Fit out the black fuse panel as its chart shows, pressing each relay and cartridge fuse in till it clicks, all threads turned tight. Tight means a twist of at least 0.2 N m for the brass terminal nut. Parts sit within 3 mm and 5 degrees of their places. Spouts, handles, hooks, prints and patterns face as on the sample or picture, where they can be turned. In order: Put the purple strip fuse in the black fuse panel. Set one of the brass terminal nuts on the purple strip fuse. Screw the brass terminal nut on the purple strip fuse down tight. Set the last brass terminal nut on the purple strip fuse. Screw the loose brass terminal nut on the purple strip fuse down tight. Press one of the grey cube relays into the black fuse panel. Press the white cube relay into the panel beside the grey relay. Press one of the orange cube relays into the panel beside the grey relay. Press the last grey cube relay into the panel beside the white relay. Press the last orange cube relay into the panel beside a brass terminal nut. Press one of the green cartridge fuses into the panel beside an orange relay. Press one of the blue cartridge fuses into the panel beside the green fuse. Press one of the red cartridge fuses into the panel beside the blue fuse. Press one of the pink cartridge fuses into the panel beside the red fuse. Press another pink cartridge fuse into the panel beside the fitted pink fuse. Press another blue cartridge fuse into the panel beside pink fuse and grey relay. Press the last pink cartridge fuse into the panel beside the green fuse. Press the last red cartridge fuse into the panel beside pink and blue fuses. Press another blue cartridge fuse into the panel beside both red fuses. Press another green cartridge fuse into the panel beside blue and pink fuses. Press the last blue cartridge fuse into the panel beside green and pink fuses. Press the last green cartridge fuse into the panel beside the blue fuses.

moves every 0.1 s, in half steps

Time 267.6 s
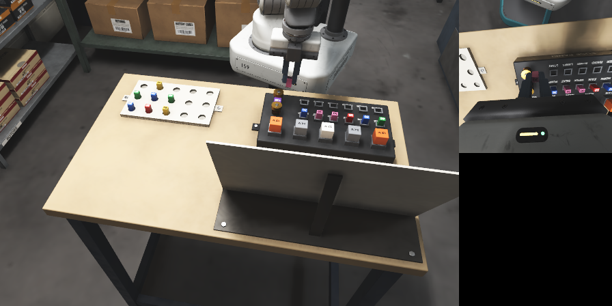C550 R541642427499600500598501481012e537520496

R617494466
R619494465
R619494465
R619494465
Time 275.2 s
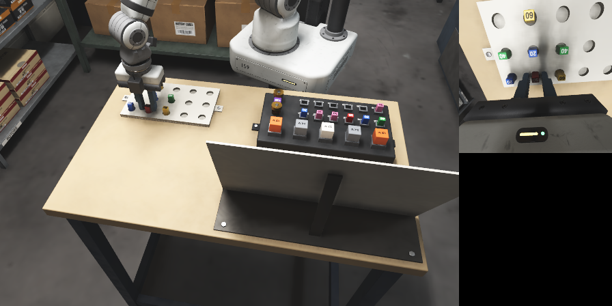C550 R444665429500600500598500481023e493537469

hold
hold
R500498500
R500494500
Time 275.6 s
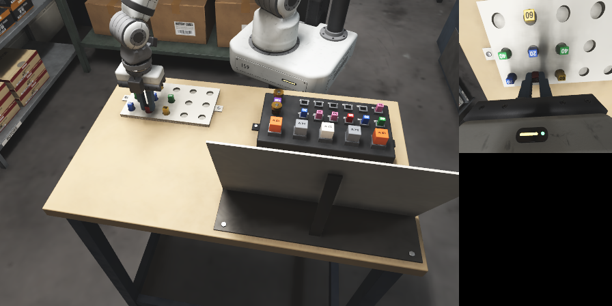C550 R444665429499600500598501481012e494537469

R503468500
R511440499
R539422496
R572426494
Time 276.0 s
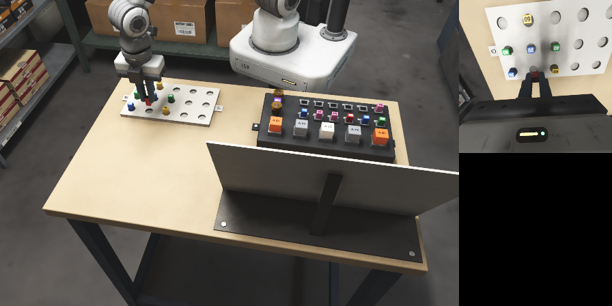C550 R447655429499600499598501481012e500532473

R600448491
R614470489
R620488489
R623492489
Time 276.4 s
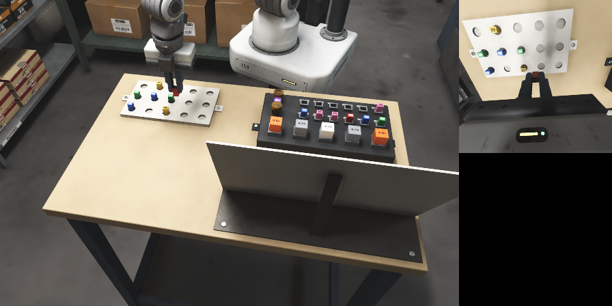C550 R468647427499600500598501481012e515526479

R623494489
R623492489
R623494489
R624494487
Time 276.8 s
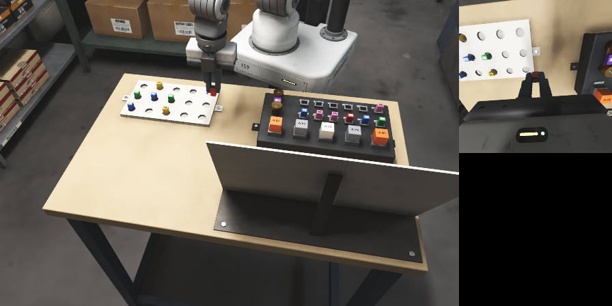C550 R493646424499600500598501481012e526523484

R624494487
R622492486
R621492487
R622492486
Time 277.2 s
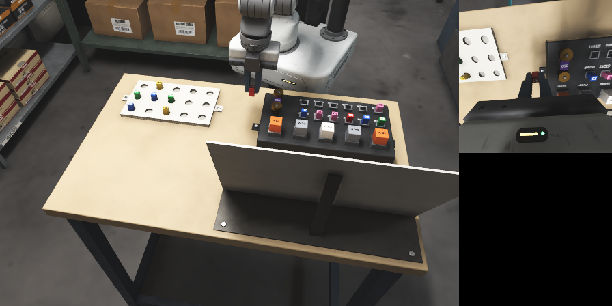C550 R517644422498600500598501481012e533521489

R624494487
R624494487
R624492487
R622492486
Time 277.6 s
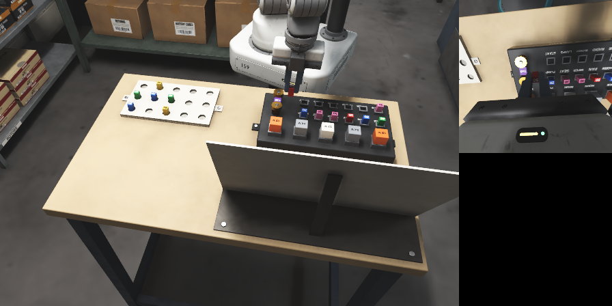C550 R542643419498600500598501481012e538521489

R623492484
R625494485
R625494485
R621498487
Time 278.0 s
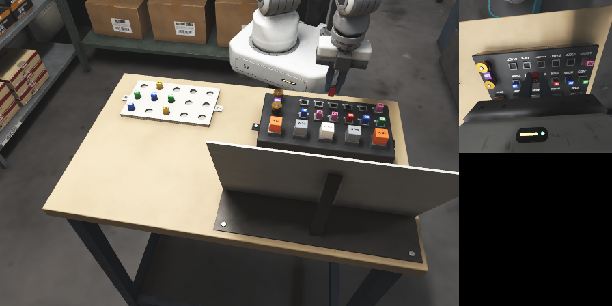C550 R566641417499600500598501481012e543522485

R608514487
R591532489
R559544491
R528544494
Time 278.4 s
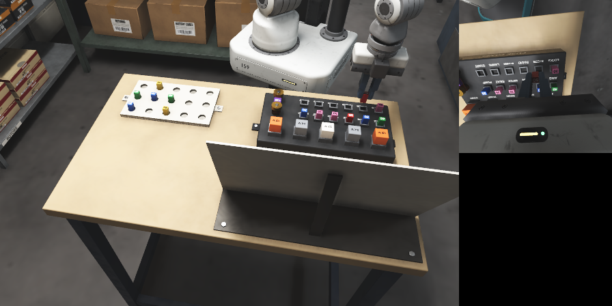C550 R583645415499600500598501481012e552525477

R506528499
R500512500
hold
hold
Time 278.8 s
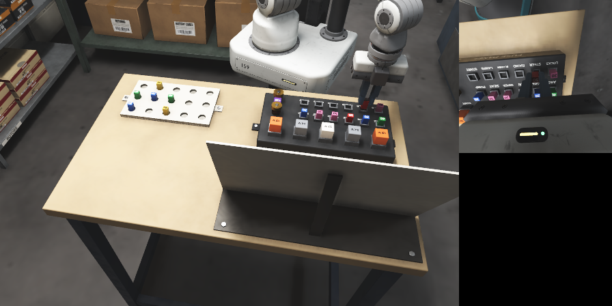C550 R585650415499600500598501481012e553526474

R501506498
R501512498
R500518500
R500522500
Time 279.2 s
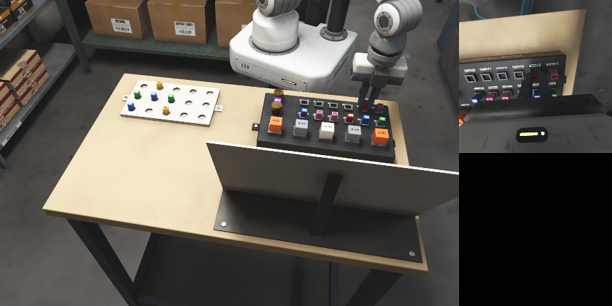C550 R585652415499600500598501481012e554527473

R500528500
R500530500
R500526500
hold
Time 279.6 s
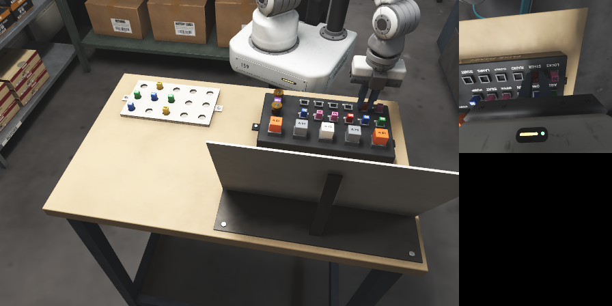C550 R585653415500600499598500481012e555527472

hold
R500512500
R500500500
R500496500
R500496500500500500511
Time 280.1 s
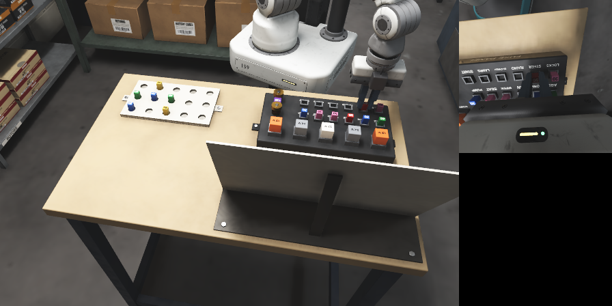C550 R585653415499600500598501481012e554527472

hold
hold
hold
R500494500
